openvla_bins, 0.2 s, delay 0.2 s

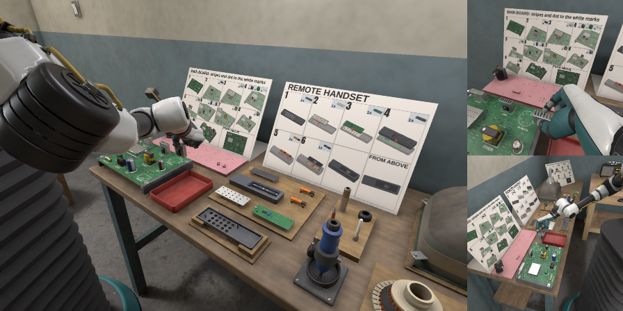R -170 -33 805, -41 58 70, 63 -37 68, 1, tips 15 35 124, 16 59 125, 7 44 63, -10 41 57, -22 41 51. Base. Camera 465, 0 -88 -48

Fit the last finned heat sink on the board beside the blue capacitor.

100 134 113 128 129 128 0 128 128 128 128 128 128 128 128 128 128 129 127 128 128 128 128 128 128
